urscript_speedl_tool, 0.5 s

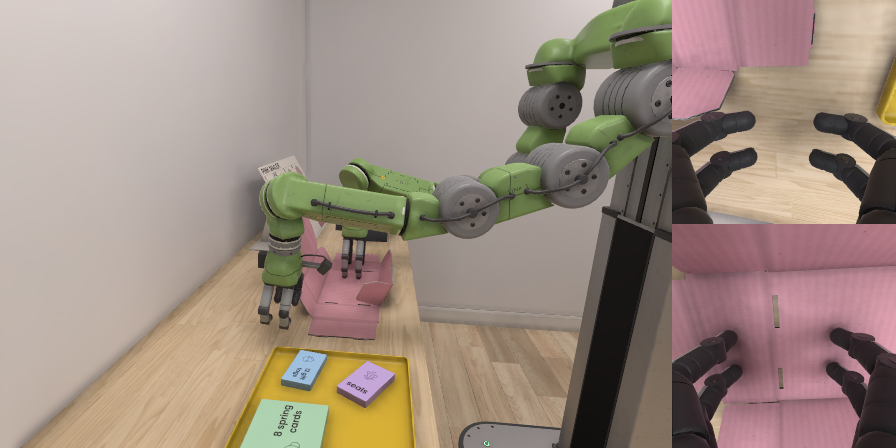R 53 401 1025, -2 100 0, -14 -1 -99, 83, tips 19 -49 146, 18 50 146, -18 50 147, -18 -50 146. L -105 384 719, -8 98 17, -14 16 -98, 46, tips 18 31 131, 18 -31 130, -18 -31 131, -18 31 130. Base. Camera 418, 0 26 96, 100 -1 0

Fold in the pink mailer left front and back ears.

speedl(in_tool([0.001, 0.000, -0.001, 0.00, 0.00, 0.00]), a=5) # right
rq_move(72) # right
set_thumb([0.000, 0.000, 0.000]) # right
set_index([0.000, 0.002, 0.000]) # right
set_middle([0.000, 0.000, 0.000]) # right
set_ring([0.000, 0.000, 0.000]) # right
speedl(in_tool([0.098, -0.039, 0.026, 0.14, -0.02, 0.01]), a=5) # left
rq_move(162) # left
set_thumb([0.000, 0.000, 0.000]) # left
set_index([0.000, 0.000, 0.000]) # left
set_middle([0.000, 0.000, 0.000]) # left
set_ring([0.000, 0.000, 0.000]) # left
set_base([0.000, 0.001, 0.001])
